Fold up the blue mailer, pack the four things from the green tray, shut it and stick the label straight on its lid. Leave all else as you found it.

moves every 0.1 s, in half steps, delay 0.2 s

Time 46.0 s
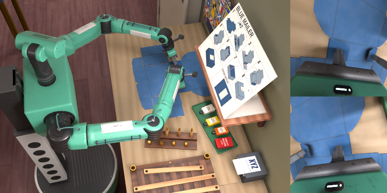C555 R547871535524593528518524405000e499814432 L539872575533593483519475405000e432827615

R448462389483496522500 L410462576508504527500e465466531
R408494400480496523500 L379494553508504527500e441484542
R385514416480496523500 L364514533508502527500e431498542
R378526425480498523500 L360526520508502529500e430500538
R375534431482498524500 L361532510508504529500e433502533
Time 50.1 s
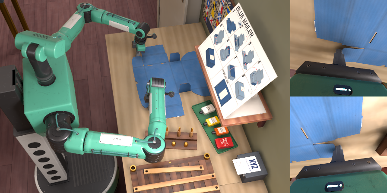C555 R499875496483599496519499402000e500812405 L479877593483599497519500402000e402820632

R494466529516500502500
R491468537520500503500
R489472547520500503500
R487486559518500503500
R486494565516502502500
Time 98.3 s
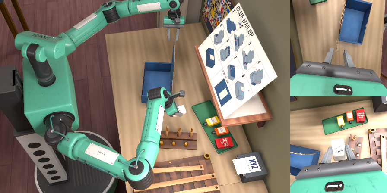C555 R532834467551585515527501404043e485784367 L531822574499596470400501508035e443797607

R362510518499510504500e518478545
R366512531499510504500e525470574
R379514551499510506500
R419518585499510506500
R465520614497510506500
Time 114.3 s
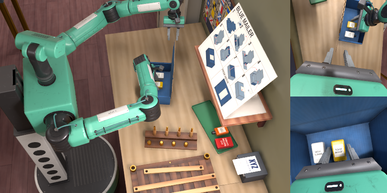C555 R511874536543590496492500400054e495799448 L531822574499595470400501508035e443797607

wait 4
R501498496
hold
hold
hold
R490464499
R484428498
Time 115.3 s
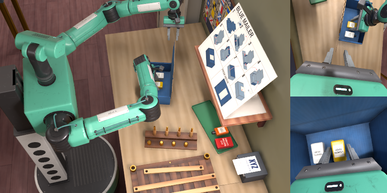C555 R512874536543590496492500400054e495800448 L531822574499595470400501508035e444797607

R479396495
R476382482500500500505
R486398441500496500500
R503426397500492498500
R514444375501492496500
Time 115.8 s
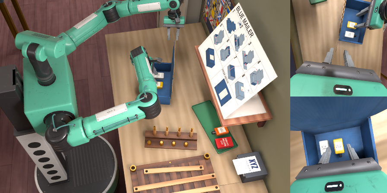C555 R507854535543590497492500400059e495788445 L531822574499595470400501508035e443797607

R515450369501492496500
R513454371499492496500
R515454371499492496500
R519454371498492498500
R525460370498492498500
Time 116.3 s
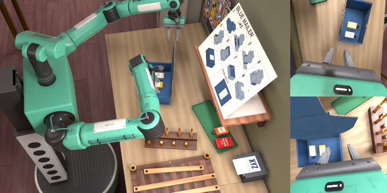C555 R510837504546589501500501400059e497777411 L532822574499596470400501508035e444797607

R548474380501492496500
R576490396501492496500
R600514428498492498500e479528434
R617534461499492496500e496530473
R623544486499492496500
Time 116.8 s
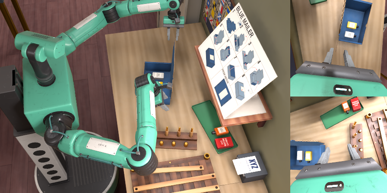C555 R522829471549587505508501400059e488779375 L531822574499596470400502508035e443797607

R624550498499492496500
R623554504501490494500
R621556504501490494500
R615564501501492494500
R607574500501492494500
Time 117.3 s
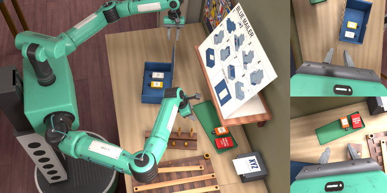C555 R556841466551586509517500401059e490788375 L532822574499596470400501508035e444797607

R585570500501492496500
R561556499501494496500
R530530500
R508508501
hold
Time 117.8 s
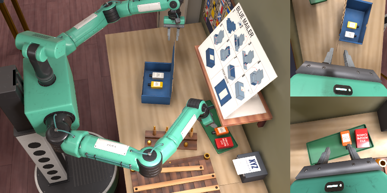C555 R582859465552584513524500403059e496800385 L532822574499596470400501508035e443797607

hold
hold
hold
R497498504
hold
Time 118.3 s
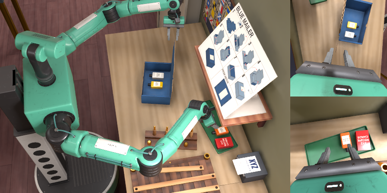C555 R583860466553584513524500403059e496801385 L531822574499596470400501508035e443797607

hold
hold
R511508494499500504500
R524516485499500510500
R533520483496500512500
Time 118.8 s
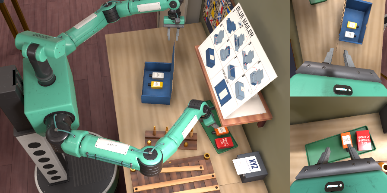C555 R583860466553584513524500403059e496801386 L532822574499596470400501508035e443797607

R535520483496500512500
R533522483496500512500
R529524482496500512500
R518526486496500512500
R505526495498500512500
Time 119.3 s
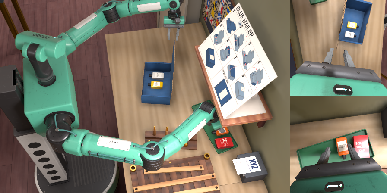C555 R592866462544589511524500403059e498805394 L532822574499596470400501508035e443797607

R498526500499500510500
R498520498497500508500
R498512500497500506500
hold
hold
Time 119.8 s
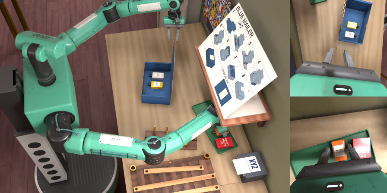C555 R595873461534594509525500403059e500809402 L532822574499596470400501508035e443797607

R496496497500500498488
hold
hold
hold
hold
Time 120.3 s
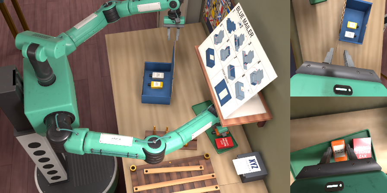C555 R595874460534594508525500403047e500809402 L531822574499596470400501508035e443797607

hold
hold
hold
R496496497
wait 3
R498498498500500500497
hold
R496498499500500500497
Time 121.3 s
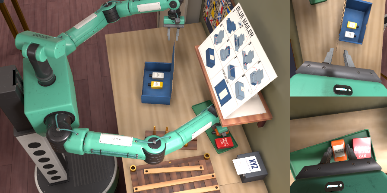C555 R595874460534594508525500403047e500809402 L532822574499596470400501508035e443797607

hold
hold
hold
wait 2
R493480509503500494500
R483460518504500488500
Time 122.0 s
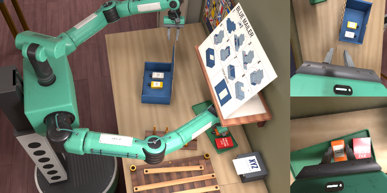C555 R595874460533594508525500403043e500809402 L532822574499596470400501508035e443797607

R462446523505502482500
R441442528505500477500
R430434524505502481500e485456447
R425424517504504486500e484452455
R420410510503506496500e483448463
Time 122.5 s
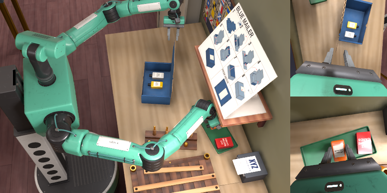C555 R586862466547587511524500403043e498803392 L531822574499596470400501508035e443797607

R414404506501506504500
R406404504499508506500
R398412505499508506500
R387430510499508508500
R377452510499510508500
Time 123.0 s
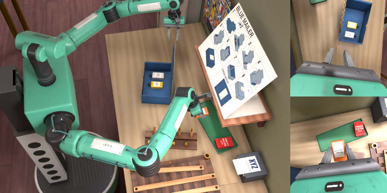C555 R562838469549586510518501402043e493788380 L532822574499596470400501508035e443797607

R373478514499510506500e491472495
R370498515499508506500e494478501
R368512517499508508500e501486510
R368520517499508508500e505492519
R370522521499508508500e511494532
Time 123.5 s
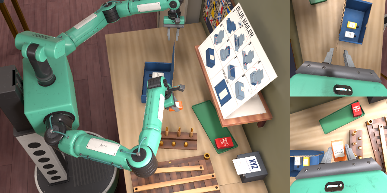C555 R528831472546589505510501400043e489779376 L531822574499596470400501508035e444797607

R374524530499508508500e517492549
R397530556499508508500e526494583
R427536582499508508500e532502612
R476538606499508508500e532516624
R522536614499508506500e525524621
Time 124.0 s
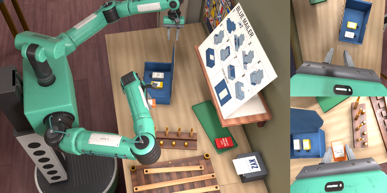C555 R497839483541591502502501400043e492776388 L531822574499596471400501508035e444797606

R548532612501508506500e516530612
R559528608501508506500e509532602
R554522589501506504500
R541516567500504502500
R521508533
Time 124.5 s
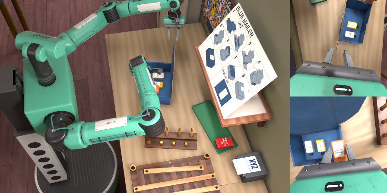C555 R506848513535594498494500400043e498782420 L532822574499596470400501508035e444797606

R507500509502502500500
R501496496
hold
hold
hold
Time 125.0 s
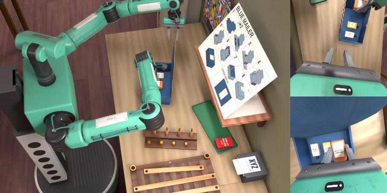C555 R510850519534594497492500400043e498784429 L531822574499596470400501508035e443797607

hold
R500498498
hold
hold
hold
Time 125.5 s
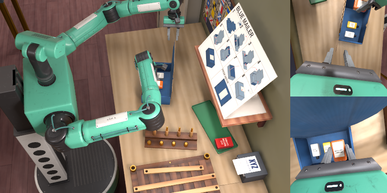C555 R510850520534594497492500400043e498785429 L531822574499595470400501508035e443797607

R496522497
R497548495
R499566496
R498570498
R496566499
R496558497
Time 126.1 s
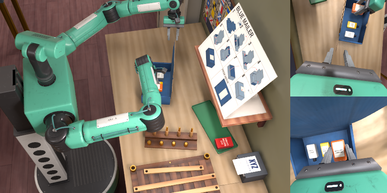C555 R510859519534594497492500400043e499790429 L531822574499595470400501508035e444797607

R498542498
R499528496500498500511
R498510498
hold
R498498498
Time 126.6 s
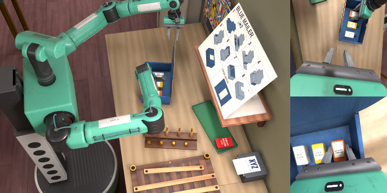C555 R510874519534594497492500400051e499798431 L532822574499596470400501508035e443797607

hold
hold
R492464499
R486424498
R482390495
R482374485500500498515
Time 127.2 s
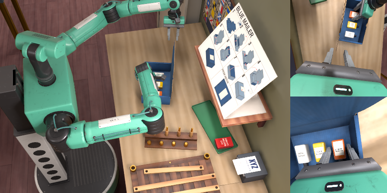C555 R509869520534594497493500400054e499796431 L532823574499595470400501508035e443797607

R497376453501498496500
R511388423501496494500
R520394406499494492500
R520398402499494492500
R523400400499494492500
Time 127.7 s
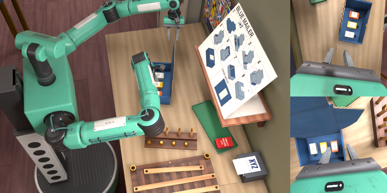C555 R508837508538593499495501400054e497779418 L531822574499595470400501508035e444797606

R527406401499494492500e471464397
R544426395499494492500e469480396
R560452394499496492500e470504399
R581496403499496492500e479530412
R595534417499494492500e486544427
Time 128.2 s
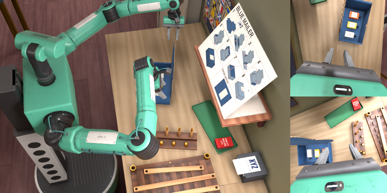C555 R518814480545589502501501400069e490769389 L531822574499595470400502508035e443797607

R599562432499494492500
R598574442501494492500
R597580446501494492500
R599580446499494490500
R599578448499494490500
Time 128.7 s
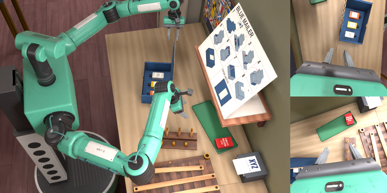C555 R545827460551586505507501400069e486780370 L532822574499596470400501508035e444797607

R599578448501494492500
R601576448501494492500
R598574450501494490500e509538507
R583564458499494492500e510536512
R561546469501496494500e510528514
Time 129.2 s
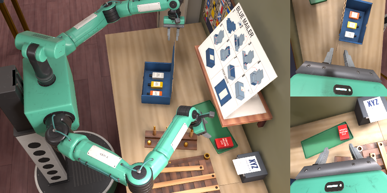C555 R573849445556582508513500401069e486794365 L532822574499596470400501508035e443797607

R533524485501498496500e506514511
Re505506509
R499496504500500498500
hold
R502502502
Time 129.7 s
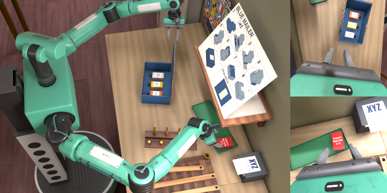C555 R584857439559580509516500401069e487799366 L532822574499596470400501508035e444797606

R519520507499500510500
R537538511497500518500
R538546514497500520500
R531546509497500518500
R523540505498500516500
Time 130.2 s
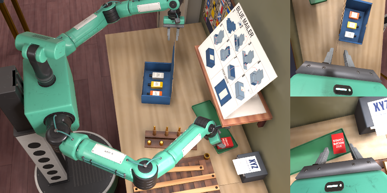C555 R590863441552585509516500401069e491801373 L532822574499596471400501508035e444797606

R520534503498500514500
R510520501
R502504500498500502500
hold
R498496498500500500487
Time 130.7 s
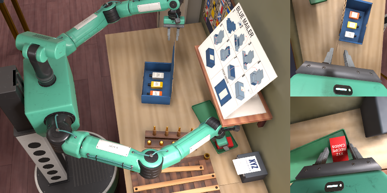C555 R596873442542591507516500401069e496807385 L532822574499596470400501508035e444797606

R498498498
hold
hold
hold
hold
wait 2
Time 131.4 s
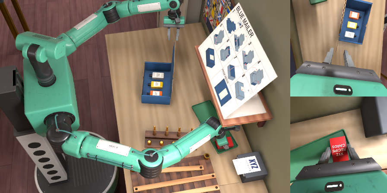C555 R596872442541591507516500401056e496807386 L532822574499596470400501508035e444797606

R496496499
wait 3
R498498500500500498497
hold
R496498499500500500497
hold
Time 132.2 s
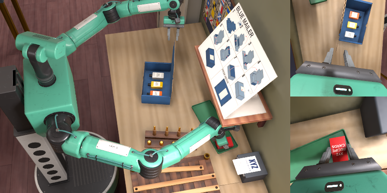C555 R596872442542590507516500401053e496807386 L532822574499596470400501508035e444797606

R498498502500500500497
hold
hold
hold
R482476495501500492500
R467454493502500484500
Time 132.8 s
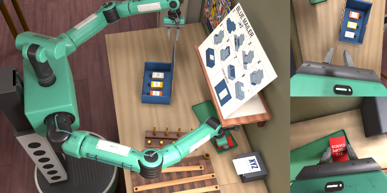C555 R596872442542591507516500401051e496807386 L532822574499596470400501508035e444797606

R457436490503500478500
R449430488505500479500
R438416483504502488500
R427404477500504498500
R413402485499504504500
